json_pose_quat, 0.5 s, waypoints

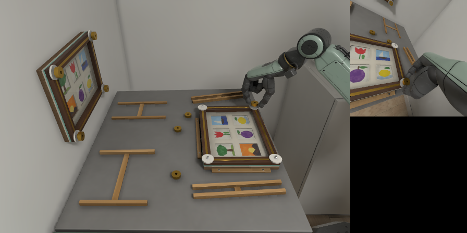R 566 81 836, 3 0 -100, 99 11 3, 15, tips 18 33 148, 23 79 150, 8 54 84, -13 50 75. Base. Camera 186 765 1306, 63 -52 -58, -66 -75 -4
{"arm": {"position": [0.566, 0.081, 0.836], "rotation": [0.009, 0.666, 0.746, 0.010], "gripper": 0.015, "thumb": [0.018, 0.033, 0.148], "index": [0.023, 0.079, 0.150], "middle": [0.008, 0.054, 0.084], "ring": [-0.013, 0.050, 0.075]}, "base": [0.000, 0.000, 0.000]}

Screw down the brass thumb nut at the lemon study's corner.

{"arm": {"position": [0.567, 0.080, 0.836], "gripper": 0.000, "thumb": [0.009, 0.048, 0.148], "index": [0.034, 0.063, 0.148], "middle": [0.008, 0.054, 0.083]}}
